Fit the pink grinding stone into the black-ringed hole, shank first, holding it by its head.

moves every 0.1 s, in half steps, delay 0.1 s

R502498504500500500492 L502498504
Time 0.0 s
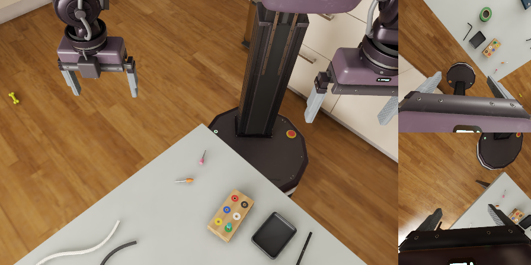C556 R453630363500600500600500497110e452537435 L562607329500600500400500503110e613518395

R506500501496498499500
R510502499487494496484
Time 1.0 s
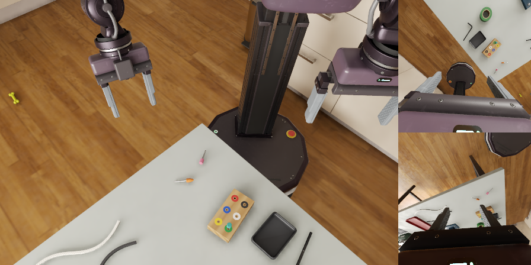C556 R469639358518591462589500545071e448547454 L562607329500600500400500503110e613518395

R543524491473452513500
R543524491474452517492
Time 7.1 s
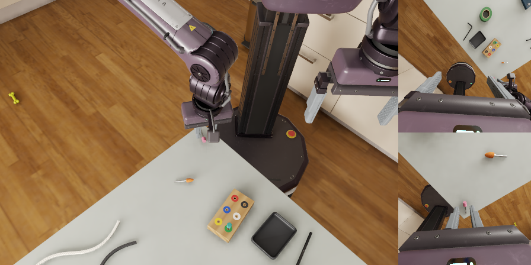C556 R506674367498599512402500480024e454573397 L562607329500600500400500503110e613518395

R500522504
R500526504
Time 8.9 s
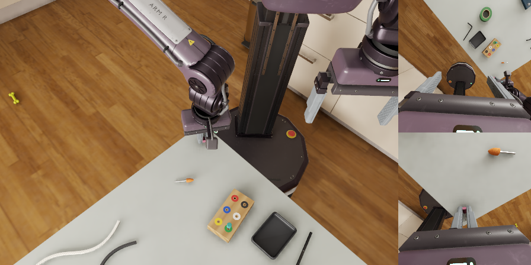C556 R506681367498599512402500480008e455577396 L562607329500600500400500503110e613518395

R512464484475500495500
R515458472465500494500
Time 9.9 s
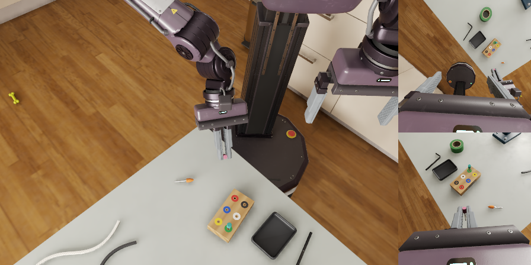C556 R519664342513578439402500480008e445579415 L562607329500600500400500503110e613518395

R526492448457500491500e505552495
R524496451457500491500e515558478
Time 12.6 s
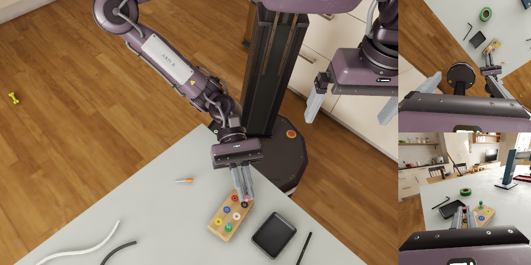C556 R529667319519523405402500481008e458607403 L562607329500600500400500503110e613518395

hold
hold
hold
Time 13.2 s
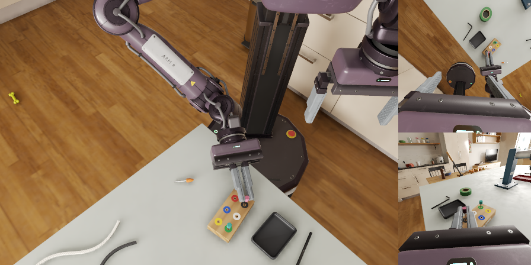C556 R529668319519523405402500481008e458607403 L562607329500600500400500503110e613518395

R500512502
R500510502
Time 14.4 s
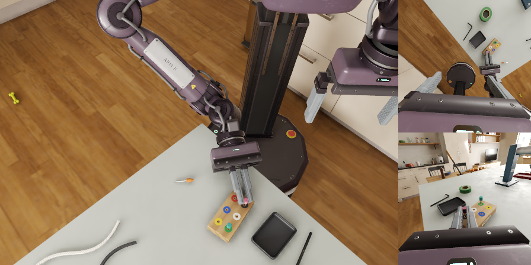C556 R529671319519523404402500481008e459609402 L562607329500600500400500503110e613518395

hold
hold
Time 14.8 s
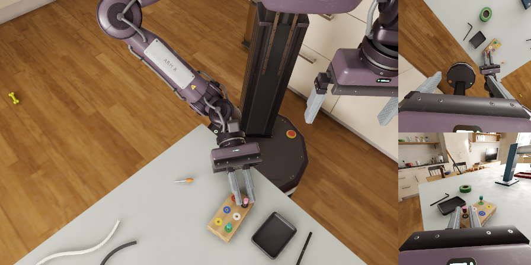C556 R529671319519523405402500481018e459609402 L562607329500600500400500503110e613518395

R497478527 L502498504
R495462537
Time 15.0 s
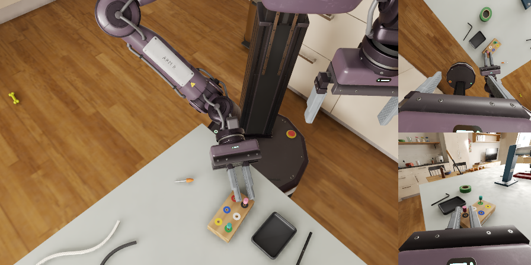C556 R529670321519523405402500481018e458608403 L562607329500600500400500503110e613518395

R495448541
R495438539
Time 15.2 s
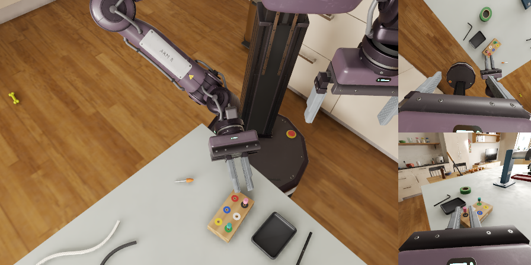C556 R528665325519524405402500481018e456607405 L562607329500600500400500503110e613518395

R498442531e476466519
R500454518
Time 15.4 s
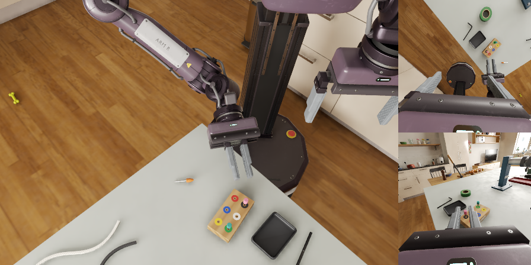C556 R527658329519524405402500481018e452603409 L562607330500600500400500503110e613518395

R501472508
R502488504
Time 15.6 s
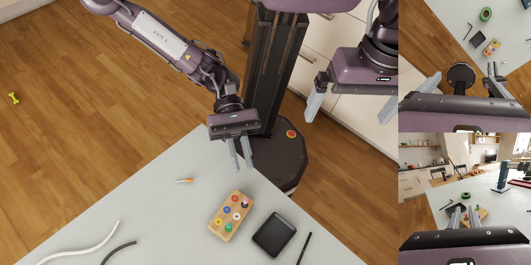C556 R527654330519523405402500481018e451600410 L562607329500600500400500503110e613518395

hold
hold
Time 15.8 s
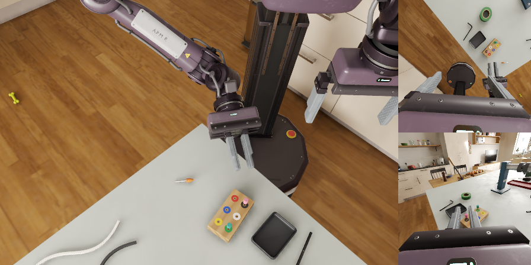C556 R527653331519524405402500481018e450600411 L562607329500600500400500503110e613518395

hold
hold
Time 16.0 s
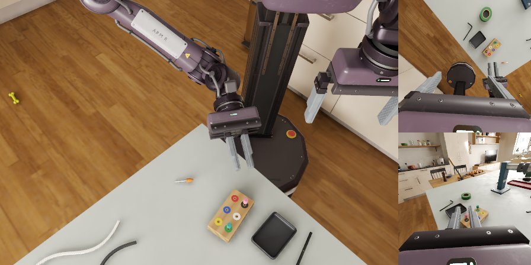C556 R527653330519523405402500481018e450600411 L562607329500600500400500503110e613518395

hold
hold
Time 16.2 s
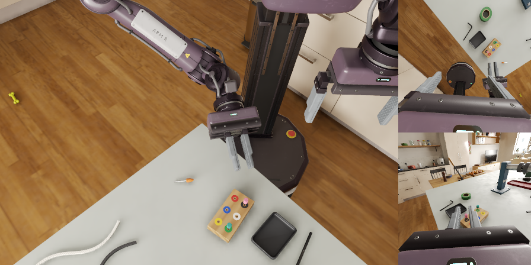C556 R527653331519523405402500481018e450600411 L562607329500600500400500503110e613518395

hold
hold
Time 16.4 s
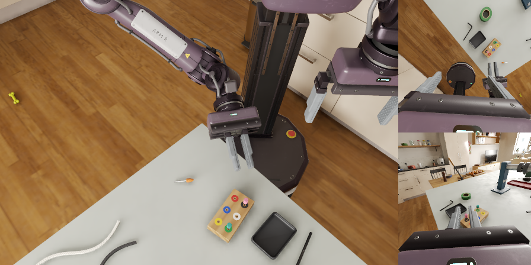C556 R527653330519523405402500481018e450600411 L562607329500600500400500503110e613518395

done
